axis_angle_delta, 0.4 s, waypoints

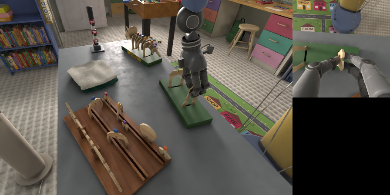R 622 -105 106, -23 12 -97, -12 98 15, 0, tips 0 -12 176, 15 11 178, -15 9 177. Camera 913 324 500, -17 -72 -67, -98 21 2

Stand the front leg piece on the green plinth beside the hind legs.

position: 0.3 0.0 0.2; rotation: -0.19 0.98 0.04 2.5; thumb: 0.0 2.1 -1.0; index: 0.0 -1.8 -0.8; middle: 0.0 -1.6 -0.7
